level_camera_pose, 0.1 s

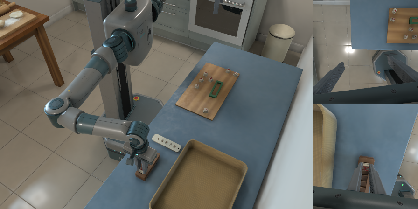R -77 1036 571, 0 100 1, -88 0 48, 19. L 351 778 1484, 0 100 0, -37 0 -93, 128. Base. Camera 1890, -1 74 67, 100 1 0
R481759393500600501412500548019 L588694621500600500463500407128 B500500500

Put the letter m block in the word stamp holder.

R481761393500600500412500548010
